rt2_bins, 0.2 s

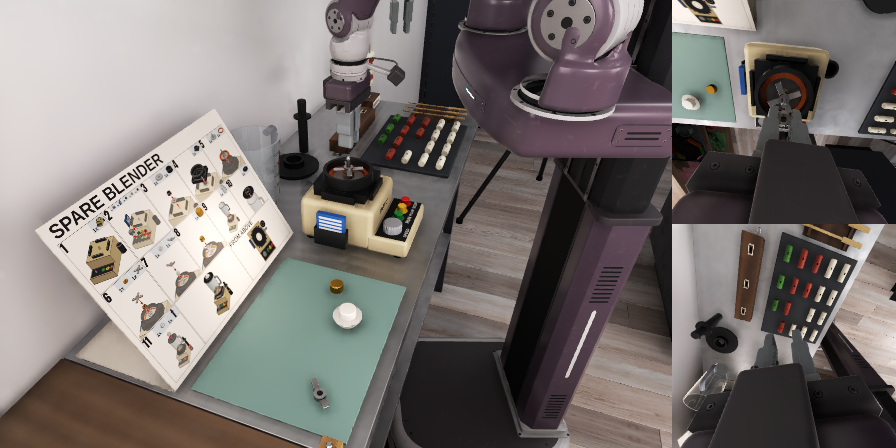R 212 -473 313, 0 0 -100, -99 -12 0, 22. L 342 -56 210, 0 1 -100, -43 -90 -1, 16. Base. Camera 348 817 632, 2 -81 -58, -100 -2 -1

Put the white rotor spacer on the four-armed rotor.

0 128 128 128 128 128 128 194 128 127 119 128 128 128 255 128 128 128
